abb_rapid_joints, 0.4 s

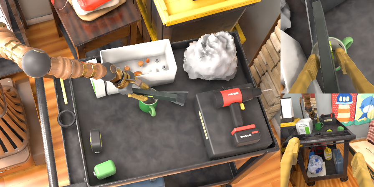R joints 138 58 17 139 64 -35 35, 336 -94 984, 19 98 -6, 92 -20 -33, 100. L joints 128 20 -58 101 -55 22 -95, 351 731 888, 30 63 -72, 90 -44 0, 32. Torso joints 297. Camera 959 453 2438, -36 16 -92, 32 95 4
T_ROB_R: MoveAbsJ [138.4,57.9,17.5,139.0,63.6,-34.5,35.1], vmax, fine, tool0;
T_ROB_R: g_MoveTo 100.0;
T_ROB_L: MoveAbsJ [128.2,19.7,-58.4,101.1,-54.6,21.7,-95.0], vmax, fine, tool0;
T_ROB_L: g_MoveTo 32.3;
Set_torso [296.8];

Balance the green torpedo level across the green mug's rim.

T_ROB_R: MoveAbsJ [138.5,57.9,17.4,139.0,63.5,-34.5,35.1], vmax, fine, tool0;
T_ROB_L: MoveAbsJ [129.9,18.8,-59.0,102.6,-55.6,21.5,-94.8], vmax, fine, tool0;
T_ROB_L: g_MoveTo 35.8;
